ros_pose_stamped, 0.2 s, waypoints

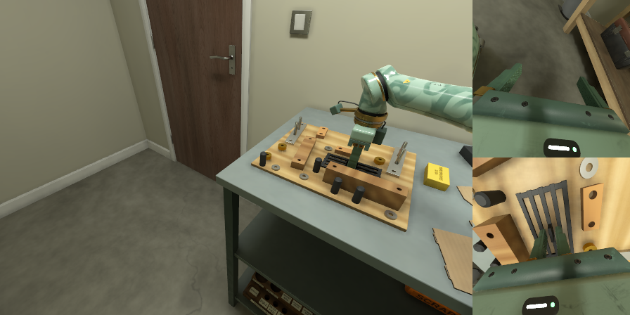R 618 -459 883, -1 0 -100, 65 -76 0, 18. L -113 357 383, -86 -8 -51, -27 91 31, 110. Base. Head -14 34. Camera 225 -22 1233, 80 -20 -56, -25 -97 0
right_pose: {position: {x: 0.6177, y: -0.4589, z: 0.8828}, orientation: {x: 0.937, y: 0.349, z: -0.004, w: 0.000}}
right_gripper: {position: 0.0181}
left_pose: {position: {x: -0.1126, y: 0.3570, z: 0.3834}, orientation: {x: 0.198, y: -0.846, z: -0.068, w: 0.491}}
left_gripper: {position: 0.1100}
base: {forward: 0.0000, left: 0.0000, turn_left: 0.000}
head: {pan: -0.248, tilt: 0.599}

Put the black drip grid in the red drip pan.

right_pose: {position: {x: 0.6179, y: -0.4589, z: 0.8820}, orientation: {x: 0.937, y: 0.350, z: -0.005, w: 0.000}}
left_pose: {position: {x: -0.1126, y: 0.3572, z: 0.3833}, orientation: {x: 0.198, y: -0.846, z: -0.068, w: 0.491}}
base: {forward: 0.0000, left: 0.0003, turn_left: 0.000}
